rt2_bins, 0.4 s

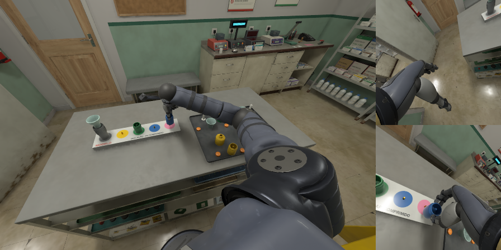R 590 -331 130, -1 0 -100, 82 -57 -1, 31, tips 15 22 124, 24 68 126, 6 68 126, -10 42 56, -22 41 51. L 350 505 295, 0 0 -100, -100 0 0, 96, tips 15 12 123, 21 -106 124, 4 -106 125, -13 -107 122, -28 -104 102. Base. Head -41 45. Camera 112 -53 591, 54 -46 -70, -65 -76 0

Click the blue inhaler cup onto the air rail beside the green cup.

0 169 174 114 128 126 128 211 128 128 128 128 128 128 128 128 128 128 128 128 128 128 128 128 128 128 128 128 128 0 128 128 128 128 128 128 128 128 128 128 128 128 128 128 128 128 128 128 128 128
